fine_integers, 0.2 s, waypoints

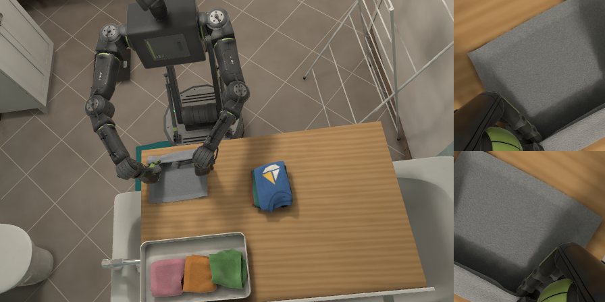R 544 -99 892, -75 21 -62, 64 2 -77, 0, tips 15 35 125, 21 49 125, 4 51 126, -12 47 122, -28 49 110. L 534 60 893, -75 -25 -62, -63 -1 77, 0, tips 18 -38 126, 22 -53 126, 8 -51 126, -13 -47 121, -28 -49 109. Base. Camera 1077 297 2248, -38 -7 -92, 8 99 -11
54359,-9872,89189,-17017,-15665,5864,41,1538,3464,12521,2141,4930,12535,381,5081,12562,-1241,4701,12196,-2802,4882,10952,53440,6042,89337,17305,-15130,-5671,0,1764,-3802,12570,2170,-5284,12638,846,-5137,12616,-1273,-4680,12137,-2775,-4884,10946,0,0,0

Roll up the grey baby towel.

55077,-9855,88962,-17014,-15675,5877,0,2013,7663,10303,1846,2724,11359,473,3897,11859,-1240,4687,12190,-2791,4964,10951,54145,6046,89012,17307,-15145,-5677,0,2064,-8108,10203,1809,-2855,11458,490,-3929,11968,-1269,-4745,12126,-2765,-4881,10947,13,11,1
